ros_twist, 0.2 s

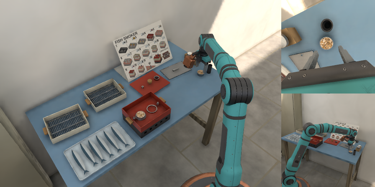R 797 -283 865, 0 1 -100, -99 -14 0, 66. Base. Camera -237 556 1933, 65 -24 -72, -38 -92 -3

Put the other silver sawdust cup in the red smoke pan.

twist: {linear: {x: 0.005, y: -0.016, z: -0.023}, angular: {x: 0.00, y: 0.00, z: 0.00}}
gripper: {position: 0.066}
cmd_vel: {linear: {x: 0.000, y: 0.000}, angular: {z: 0.00}}
